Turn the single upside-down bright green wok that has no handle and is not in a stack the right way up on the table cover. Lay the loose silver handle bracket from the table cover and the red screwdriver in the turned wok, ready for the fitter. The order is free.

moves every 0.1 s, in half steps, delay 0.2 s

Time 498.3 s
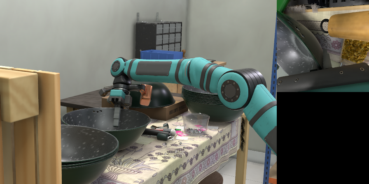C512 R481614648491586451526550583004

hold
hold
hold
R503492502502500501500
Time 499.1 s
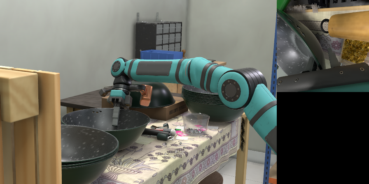C512 R482614648490587451526550583030

R515416537542506502500
R521406536545506502500
R530400533548506501500
R554416535541506497500
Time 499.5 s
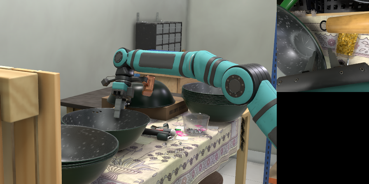C512 R483605653488593465527537589030

R589442537528508491500
R611484540516510484500
R616526537507510483500
R591560524505508486485
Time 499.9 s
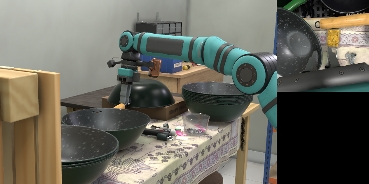C512 R490592659488599488530515594030

R555586509
R524588497
R506576495
R503548495501500498500
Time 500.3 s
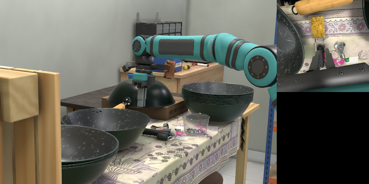C512 R506599664495600492536509593015

hold
hold
hold
hold
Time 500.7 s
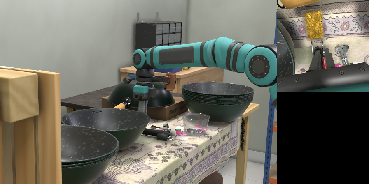C512 R506609663496600492536509593015

R501506498500502500500
R499516497500506500500
R501530496500510500500
R499540494500510500500
R502544494500508500500
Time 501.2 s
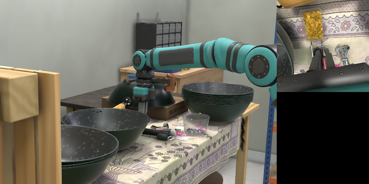C512 R506611663496600492538508592015

R501544496
R501538496
R501530496
R501518496
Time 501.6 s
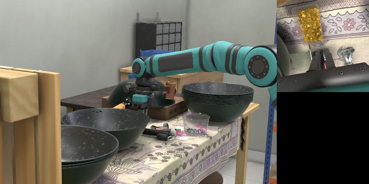C512 R506619662496600492542509590015

hold
hold
hold
hold
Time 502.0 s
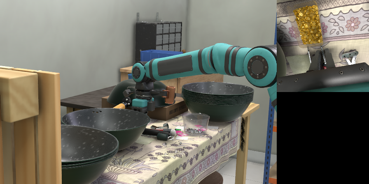C512 R506622662496600492542509590015

hold
R503498499500500500485
hold
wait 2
R503494499
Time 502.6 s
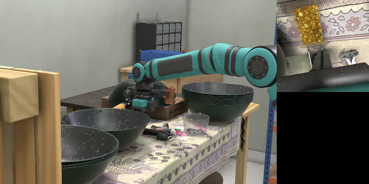C512 R506622662496600492542509590005

R502484501
R502470501
R503438502
R507410505
R507382507
R507368507
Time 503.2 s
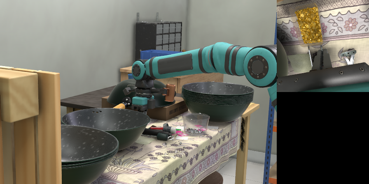C512 R506619662496600492542509590005

R501362503500498500500
R491368489500496500500
R467398460502488501500
R443434431504478501500
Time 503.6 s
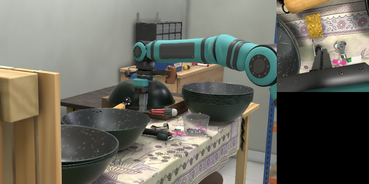C512 R506600664496600492542508590005

R423466408504472501500
R415484397504470501500
R413494394504470501500
R412498392506468502500
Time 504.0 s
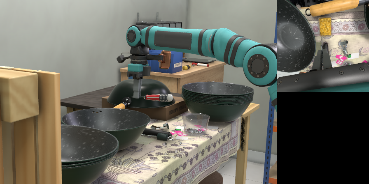C512 R499587655497600494533507594005

R412498392506468502500
R410498394506468502500
R412498395503470502500
R412504395503470502500
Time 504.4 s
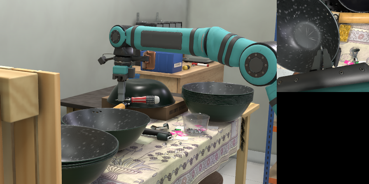C512 R484587638497600497516504599005

R416526403503472502500
R424554416504476501500
R441588442503484499500
R455610466502490501500
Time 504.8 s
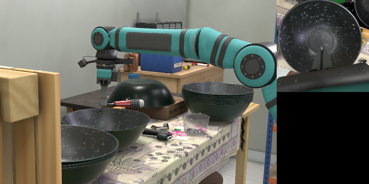C512 R470588622497600499499501600005

R470618484
R480612494
R488590496
R494568498
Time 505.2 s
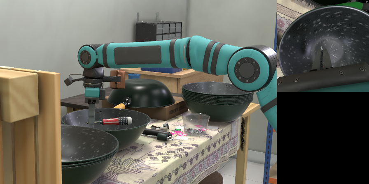C512 R461604615496600499491500600005

R497548498
R501534498
R501518498
hold
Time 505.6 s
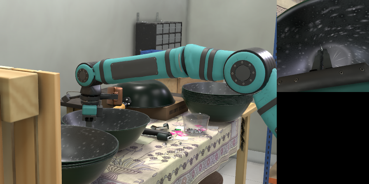C512 R459618614496600499491500600005

hold
hold
R503498499500500500510
R503498499500500500509
